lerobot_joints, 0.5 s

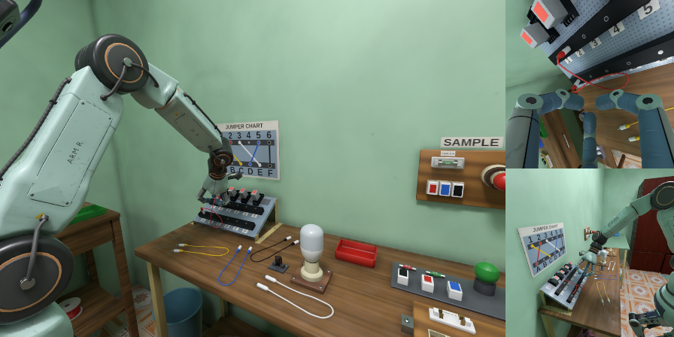R joints 2 14 107 53 41 106, 516 112 138, 32 51 -80, -74 -40 -54, 18, tips 0 -17 132, 14 9 133, -15 9 133. Torso joints 172. Base. Camera -100 -491 418, 82 55 -19, 55 -84 -5
{"j1.pos": 2.1, "j2.pos": 13.9, "j3.pos": 106.8, "j4.pos": 52.9, "j5.pos": 41.3, "j6.pos": 105.7, "grip.pos": 13, "thumb_x.pos": 0.0, "thumb_y.pos": -17.1, "thumb_z.pos": 132.4, "index_x.pos": 14.4, "index_y.pos": 8.8, "index_z.pos": 132.9, "middle_x.pos": -15.1, "middle_y.pos": 8.8, "middle_z.pos": 132.5, "t1.pos": 171.6, "forward.pos": 0.0, "left.pos": 0.0, "turn_left.pos": 0.0}

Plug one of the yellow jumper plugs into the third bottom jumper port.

{"j1.pos": -3.2, "j2.pos": 10.6, "j3.pos": 111.1, "j4.pos": 33.9, "j5.pos": 37.2, "j6.pos": 86.9, "grip.pos": 13, "thumb_x.pos": 0.0, "thumb_y.pos": -17.2, "thumb_z.pos": 132.7, "index_x.pos": 14.6, "index_y.pos": 8.8, "index_z.pos": 132.8, "middle_x.pos": -15.2, "middle_y.pos": 8.7, "middle_z.pos": 132.9, "t1.pos": 171.6, "forward.pos": 0.2, "left.pos": 0.0, "turn_left.pos": 0.0}
